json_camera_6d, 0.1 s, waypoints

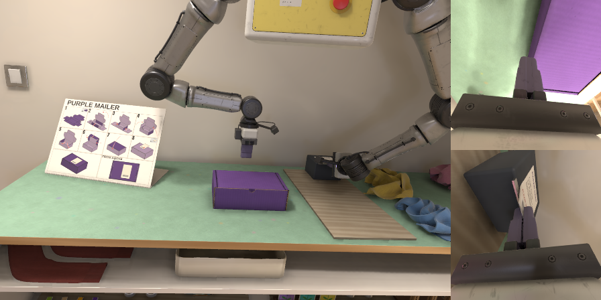R 431 54 1219, -10 -3 99, 4 -100 -3, 0. L 76 15 1110, -8 95 29, 7 30 -95, 0. Base. Camera 466, 7 -95 -29
{"right": {"position": [0.431, 0.054, 1.219], "rotation": [-0.994, -0.035, -0.100, 0.039, -0.999, -0.031], "gripper": 0.000}, "left": {"position": [0.076, 0.015, 1.110], "rotation": [0.995, 0.052, 0.091, 0.071, 0.296, -0.953], "gripper": 0.000}, "base": [0.000, 0.000, 0.000]}

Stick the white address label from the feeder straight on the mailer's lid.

{"right": {"position": [0.431, 0.055, 1.219], "rotation": [-0.994, -0.031, -0.101, 0.034, -0.999, -0.027], "gripper": 0.000}, "left": {"position": [0.076, 0.016, 1.110], "rotation": [0.994, 0.054, 0.093, 0.073, 0.298, -0.952], "gripper": 0.000}, "base": [0.000, 0.000, 0.000]}
